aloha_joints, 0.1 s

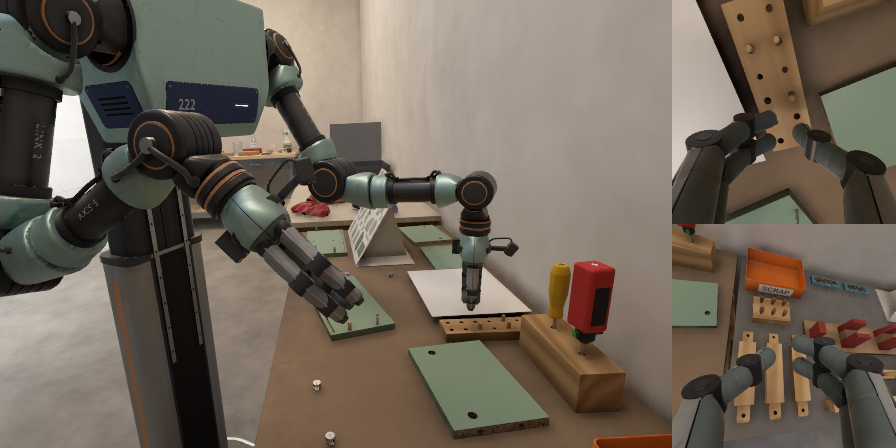R joints -13 15 136 15 -74 67, 483 -241 285, 73 12 -67, 44 -83 33, 14, tips 0 -16 145, 12 15 146, -12 15 147. L joints 25 0 69 0 -94 99, 548 233 83, -1 0 -100, 15 -99 0, 13, tips 0 16 145, 12 -15 147, -12 -14 146. Torso joints 819. Base. Camera 649 -565 458, -45 86 -25, 89 45 -4
[0.428, -0.008, 1.204, -0.003, -1.635, 1.722, 0.11, 0.000, 0.016, 0.145, 0.012, -0.015, 0.147, -0.012, -0.014, 0.146, -0.219, 0.266, 2.380, 0.254, -1.298, 1.166, 0.11, 0.000, -0.016, 0.145, 0.012, 0.015, 0.146, -0.012, 0.015, 0.147, 0.819, 0.000, 0.000, 0.000]

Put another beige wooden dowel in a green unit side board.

[0.479, -0.022, 1.085, -0.023, -1.558, 1.729, 0.10, 0.000, 0.016, 0.145, 0.012, -0.015, 0.147, -0.012, -0.014, 0.146, -0.222, 0.267, 2.383, 0.254, -1.297, 1.166, 0.11, 0.000, -0.016, 0.145, 0.012, 0.015, 0.146, -0.012, 0.014, 0.146, 0.818, 0.000, 0.000, 0.000]
